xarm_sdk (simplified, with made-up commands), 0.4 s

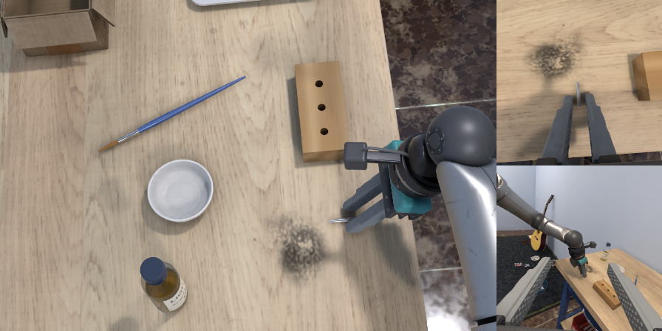R 413 -52 308, -15 97 -17, 98 17 10, 80. L 425 311 17, 31 31 -90, 71 -71 0, 17. Camera 237 608 1004, 31 -24 -92, -75 -66 -8
right.set_servo_cartesian([413.4, -52.4, 307.6, 149.5, -78.4, 129.6])
right.set_gripper_position(850)
left.set_servo_cartesian([425.4, 311.4, 17.0, 179.9, -26.1, 45.2])
left.set_gripper_position(183)

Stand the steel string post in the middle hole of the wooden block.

left.set_servo_cartesian([425.4, 311.5, 14.5, 179.9, -26.1, 45.1])
